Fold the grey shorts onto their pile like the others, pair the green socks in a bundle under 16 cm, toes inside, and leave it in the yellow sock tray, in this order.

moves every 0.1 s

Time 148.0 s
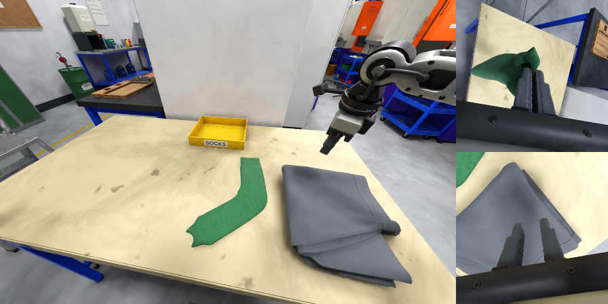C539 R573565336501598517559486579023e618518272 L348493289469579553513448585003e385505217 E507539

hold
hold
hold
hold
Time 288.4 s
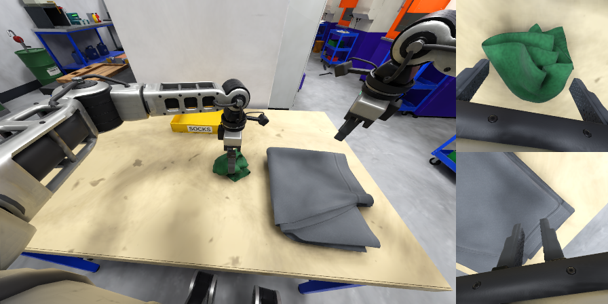C545 R582564332502598517566486574023e622516263 L509595339500600500493500400110e441535317 E511545

L500506500500499500500
L499506500500498500500
L499506500
L499506500500499500500
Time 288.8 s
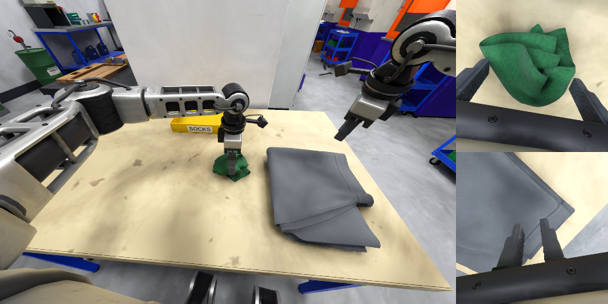C545 R582564332502598517566486574023e622516263 L509597339500600500495500400110e441536317 E511545

L500506500500499500500
L500505500500498500500
L500505500
L500506500500499500500
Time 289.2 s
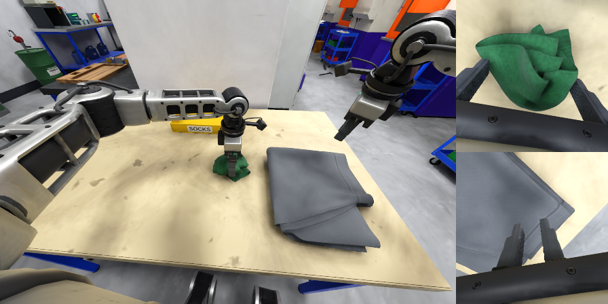C545 R582564332502598517566486574023e622516263 L509600339500600500497500400110e441538317 E511545

L500506500500499500500
L500506500500498500500
L500505500
L500505500500499500500
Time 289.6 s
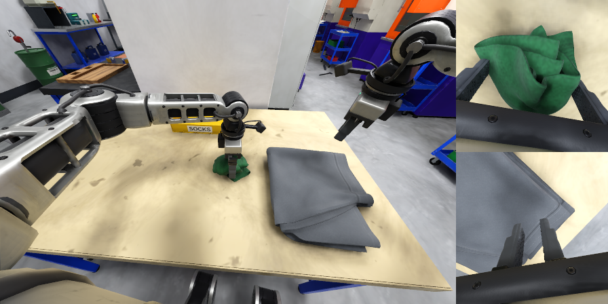C545 R582564332502598517566486574023e622516263 L509602339500600500499500400110e441539316 E511545

hold
hold
L500500500
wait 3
L500501500
L500503501
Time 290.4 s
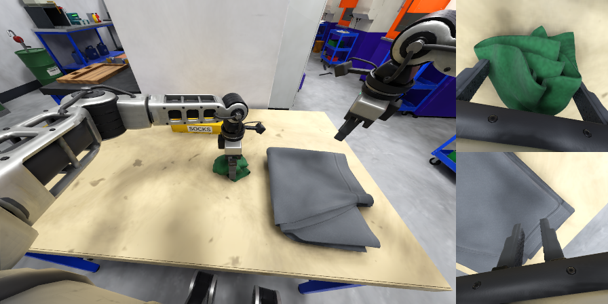C545 R582564332502598517566486574023e622516263 L509603339500600500500500400110e441539316 E511545

L500504500
L500503500
L500503500
L500503500
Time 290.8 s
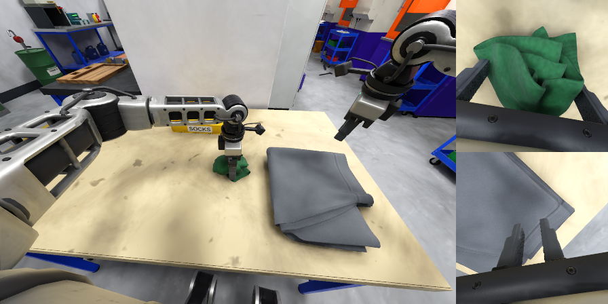C545 R582564332502598517566486574023e622516263 L509604339500600500500500400110e441540316 E511545

hold
hold
L499502500
L499503500500500500496
hold
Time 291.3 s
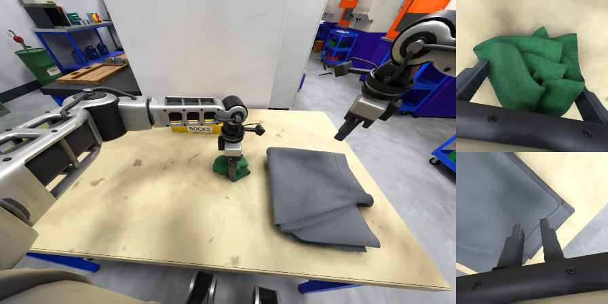C545 R582564332502598517566486574023e622516263 L509605340500600500500500400110e441540316 E511545

hold
L500502499499500500496
hold
L500502499499500500497
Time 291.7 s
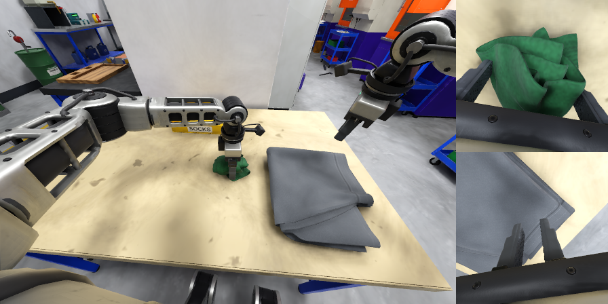C545 R582564332502598517566486574023e622516263 L509605340500600501500501400102e441540316 E511545

hold
L499503499
L499503499499500501496
hold
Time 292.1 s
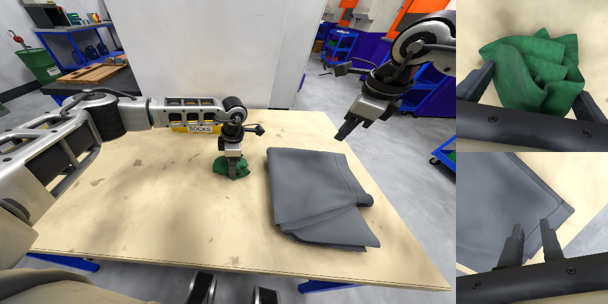C545 R582564332502598517566485574023e622516263 L509605340500600501500501400095e441540316 E511545

L500503499499500500496
hold
L499503499499500500496
hold
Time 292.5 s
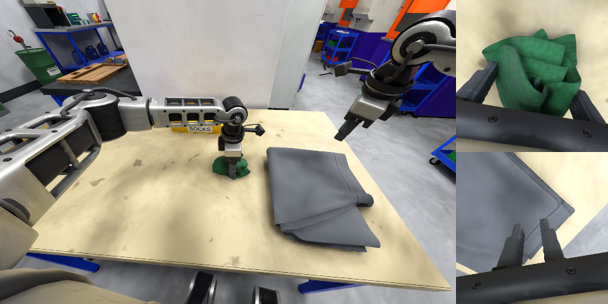C545 R582564332502598517566486574023e622516263 L509605340500600501500501400088e441540316 E511545

L499504499499500501496
hold
L500503499499500500497
hold
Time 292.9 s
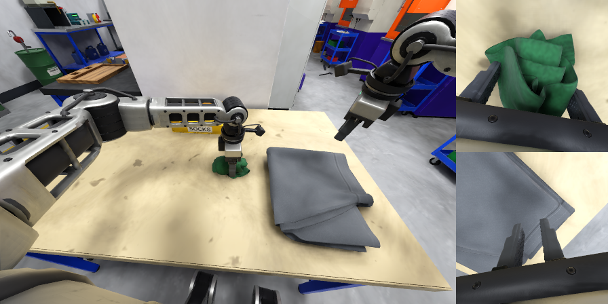C545 R582564332502598517566485574023e622516263 L509605340500600502500502400081e441540316 E511545

L499503499498500500496
hold
L499504499499500501496
hold
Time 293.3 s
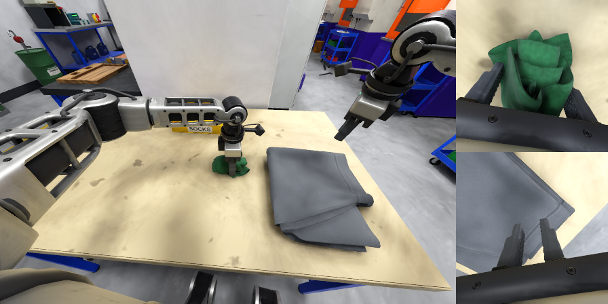C545 R582564332502598517566486574023e622516263 L509605340500600501500501400074e441540316 E511545

L500503498499500500497
hold
L499503499498500500496
hold
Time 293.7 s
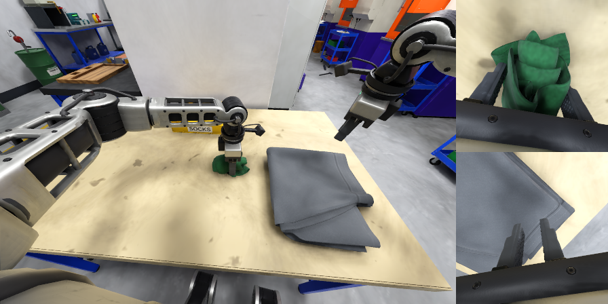C545 R582564332502598517566485574023e622516263 L509605340501600501500501400067e441540316 E511545

L499504499499500501496
hold
L499503499499500500496
hold
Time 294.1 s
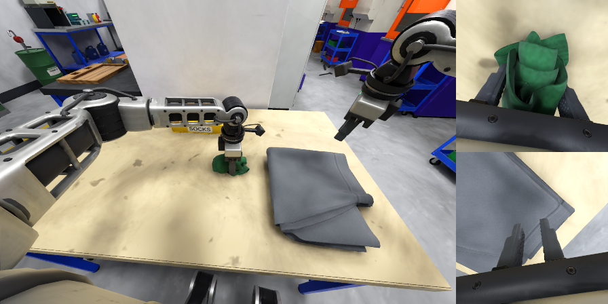C545 R582564332502598517566485574023e622516263 L509605340500600501500501400060e441540316 E511545

L500503499499500500496
hold
L500503498499500501497
hold
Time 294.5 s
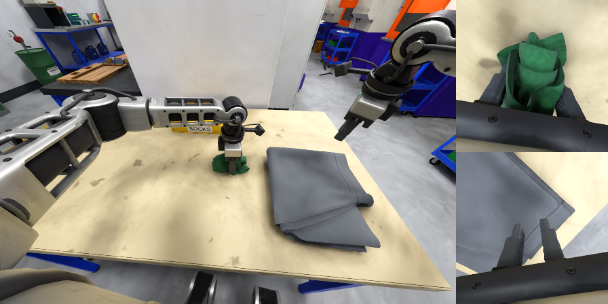C545 R582564332502598517566485574023e622516263 L509605340500600501500501400053e441540316 E511545

L499503499499500500496
hold
L499504499499500500496
hold
